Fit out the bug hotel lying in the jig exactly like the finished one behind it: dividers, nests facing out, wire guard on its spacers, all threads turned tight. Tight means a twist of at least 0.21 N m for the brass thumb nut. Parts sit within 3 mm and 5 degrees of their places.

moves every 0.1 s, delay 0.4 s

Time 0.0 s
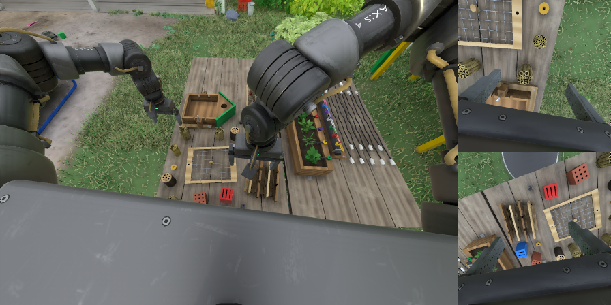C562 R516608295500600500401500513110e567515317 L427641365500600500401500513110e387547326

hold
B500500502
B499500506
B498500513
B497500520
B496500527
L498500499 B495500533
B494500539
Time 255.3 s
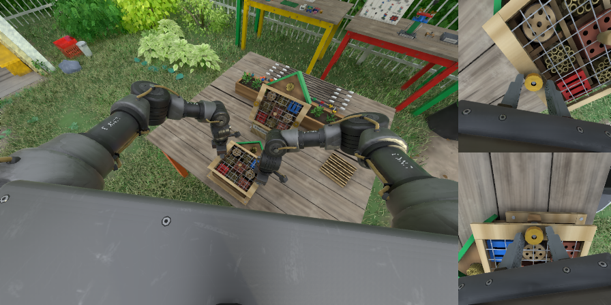C562 R537685310500600500470500404038e591587309 L488684347500600500520500402038e440581333

R500499499499446500500 L500500500501444500500
R500500500499447500500 L500500500500444500500
R500500500500447500500e496495503 L500500500500445500500
R500500500500446500500e498498501 L500500499500445500500
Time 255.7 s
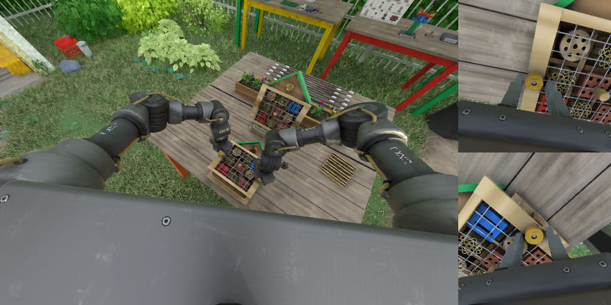C562 R537685310500600500553500415038e587580313 L488684347500600500589501454038e437588330

R501500500500446500500e501501499 L500500500501444500500e499504498
R501500500500447500500 L500500500501444500500e500499501
R500500499500447500500e501501499 L500499500501445500500e501500501
R499499500500446500500e501501499 L500499500500444500500e501500500
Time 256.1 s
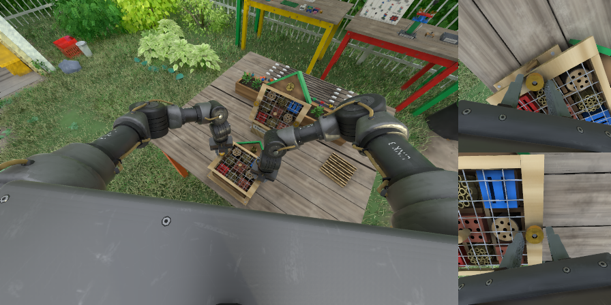C562 R537685310501600500594499466038e585577315 L489684347500600500598500522038e436592328

R500500500500447500500e503502498 L500500500500445500500e501498501
R500500500500446500500 L500500500500444500500e501499500
R500500500499447500500e500500500 L500500500500444500500e500499500
R500499500499447500500 L500500499500444500500e500500500
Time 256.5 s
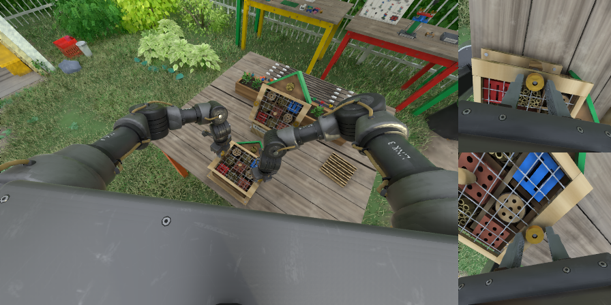C562 R537685310501600500591499541038e585577315 L488684347499600501553500585038e436594327

R500500500500447500500e503502499 L500500500501445500500e500500500
R500500500500446500500 L501500500501444500500e500500500
R500500499500447500500e503503498 L500500500500445500500e500501499
R500499500500454500500 L500499500500453500500e500500500
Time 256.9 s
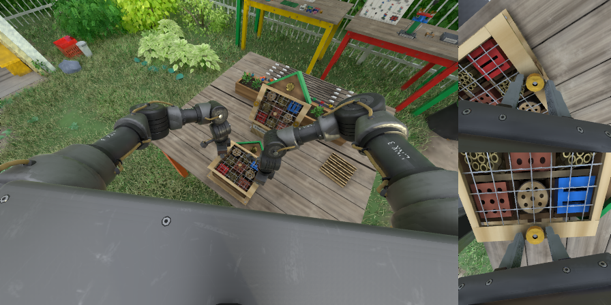C562 R537685310501600500529500596038e584577315 L488684347499600500467500594038e436593327

R500500500500474500500 L500500499500473500500
hold
hold
R500500500500500500479 L500499500500500500479
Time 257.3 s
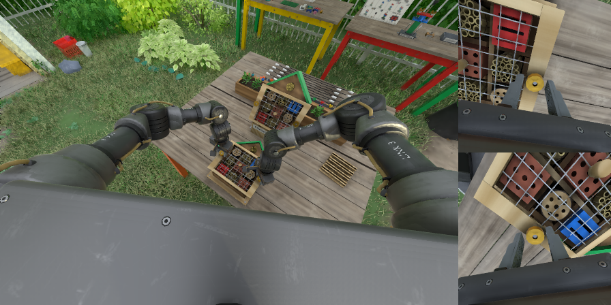C562 R537685310500600501464500593038e585577315 L488684347499600500415499552038e437594327

hold
hold
hold
R500499499500508500500 L501500500500509500500
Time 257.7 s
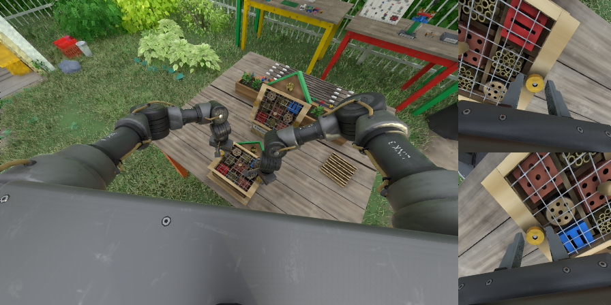C562 R537685310500600501450500587038e585577315 L488684347499600500408499538036e437594327

R500499499500527500500 L501500500500529500500
R500499499500544500500 L501500500500547500500
R500499499500552500500 L501500500500554500500e502485507
R500499499500554501500 L501500500499556500500
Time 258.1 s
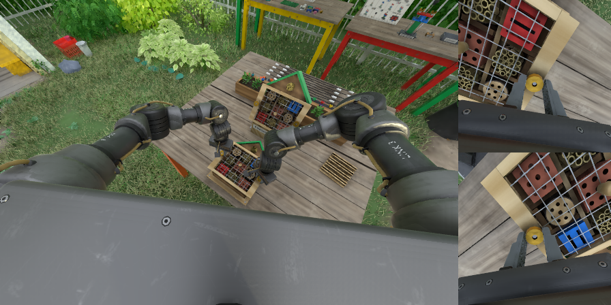C562 R537685310501600501454500589028e585577315 L488684347499600500409499542029e437593327

R500499499500554501500 L501500500499556500500
R500499499500554500500 L501500499500557500500
R500499499500553500500 L501500499500557499500
R500499499500553500500 L501500499499556500500e506484506
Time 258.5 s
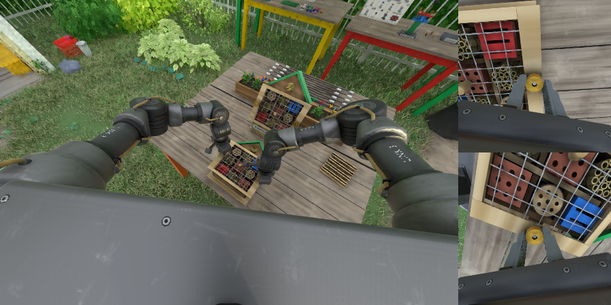C562 R537685310501600500510499600028e587580313 L488684347499600501449499586029e437590329

R500499499500554500500 L501500499499557500500
R500499498500553500500 L501499499499556500500
R500499499500553500500 L501499498499555500500
R500499499500553500500 L501499498499556500500
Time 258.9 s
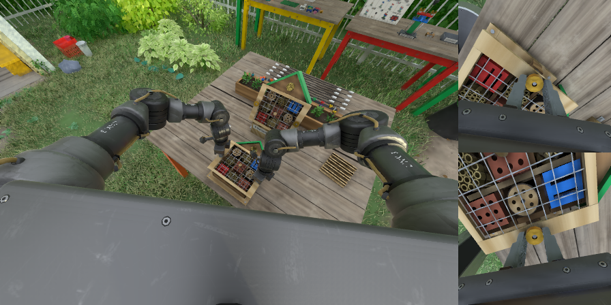C562 R537685310501600500576499566028e590586310 L488684347499600501527499596029e439585331

R500499499500553500500e502502498 L501499498500556500500
R500499499500553500500e499499501 L501499498500556501500e508489502
R500499499500553500500 L501499498499556501500e503496500
R500499499500553500500e500500500 L500499498499556501500e501500500
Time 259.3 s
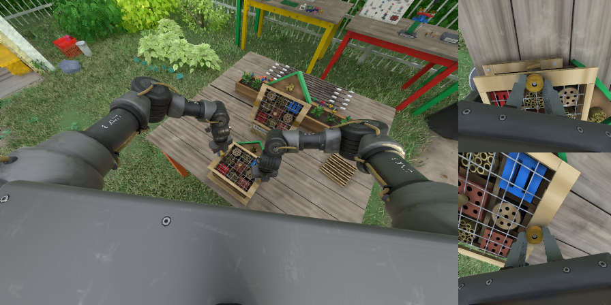C562 R537685310501600500600499495027e592591307 L488684347500600501588500548029e441578333

R500499499500553500500 L500499498499556500500e500500500
R500499499500553500500e499497502 L500499498500555500500e501499500
R500499499500553499500 L500499498500555500500e500501500
R500499499500552499500e500502499 L500499498499555501500e500501500
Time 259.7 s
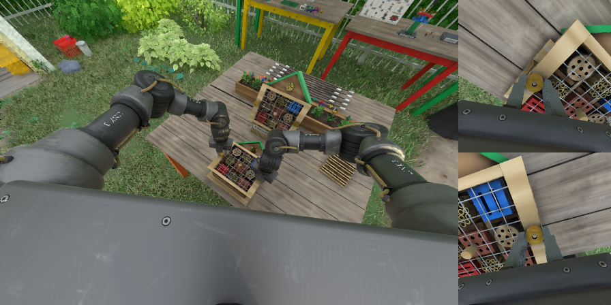C562 R537685310500600499563499422027e593592305 L488684347500600501592500461029e444575334

R500499499501553500500e500499501 L500499498499556501500e501499500
R500499499501554500500 L500499499500556500500e502498501
R500499499500555500500e500500499 L500499499500556500500e501498501
R500499499500547500500e500498501 L500499499500548500500e501499500
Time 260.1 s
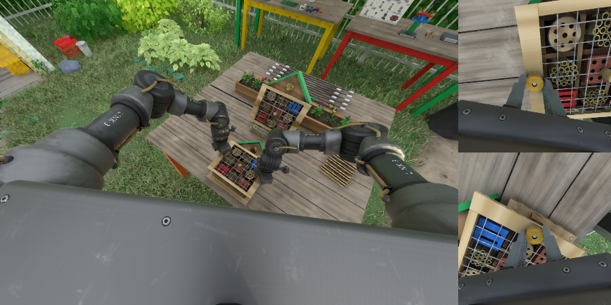C562 R537685310500600499493499400027e593593305 L488685347500600500537500407029e444575334

R500500499500528500500 L500499499499529500500
hold
hold
R499500499500501500511 L500500499500501500510
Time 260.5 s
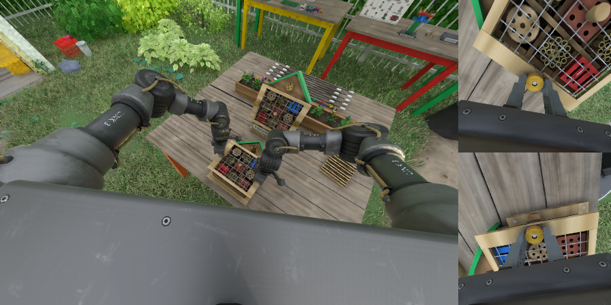C562 R537685310500600500434500425029e593593305 L488684347499600500471500404030e444574334

L500500499500501500509
hold
R500499500500500500500
hold
